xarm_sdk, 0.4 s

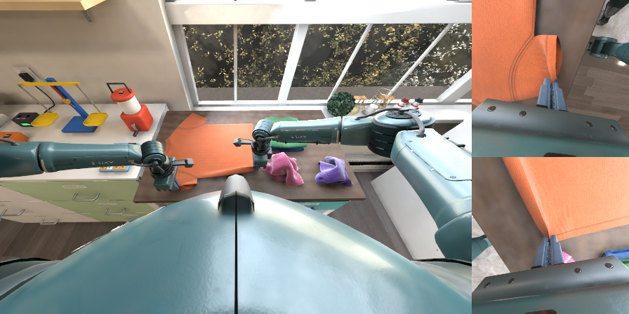R 458 -85 809, 0 1 -100, 100 -1 0, 4. L 369 237 808, 0 0 -100, -100 -1 0, 4. Base. Head 0 54. Camera 102 0 1377, 58 0 -81, 0 -100 0
right.set_servo_cartesian([457.8, -85.4, 809.3, 179.9, -0.8, 89.5])
right.set_gripper_position(30)
left.set_servo_cartesian([368.7, 236.8, 808.5, 179.8, 0.0, -89.6])
left.set_gripper_position(27)
base.move(0.0, 0.0, 0.0)
head.move(0.1, 54.4)

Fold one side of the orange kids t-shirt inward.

right.set_servo_cartesian([424.2, -85.4, 812.6, 180.5, -0.8, 89.5])
right.set_gripper_position(7)
left.set_servo_cartesian([335.5, 236.9, 812.8, 179.3, 0.0, -89.6])
left.set_gripper_position(11)
